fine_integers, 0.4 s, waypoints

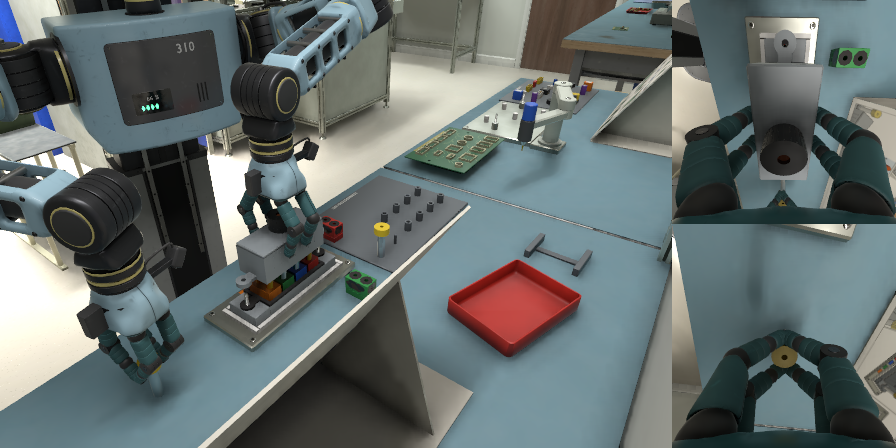R 533 -228 59, 0 0 -100, 90 43 0, 0, tips 19 -3 130, 19 4 130, -19 4 130, -19 -2 129. L 469 8 116, 0 0 -100, 96 27 0, 52, tips 18 34 130, 19 -34 131, -19 -34 131, -19 34 131. Base. Camera 997 -270 508, -68 50 -53, 60 80 -2
53289,-22797,5868,-16710,-26592,-17,0,1896,-255,13022,1857,363,13035,-1857,433,13000,-1857,-214,12945,46858,838,11568,-19028,-24975,34,5157,1844,3398,13047,1857,-3379,13079,-1857,-3387,13093,-1857,3393,13085,0,0,0

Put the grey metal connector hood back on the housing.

53287,-22787,5864,-16713,-26597,-9,0,1894,193,12798,1857,-518,12577,-1857,-211,12700,-1857,376,12684,46883,780,10812,-19033,-24979,41,3672,1844,1744,12741,1857,-806,12418,-1857,-816,12433,-1857,845,12481,17,-11,0
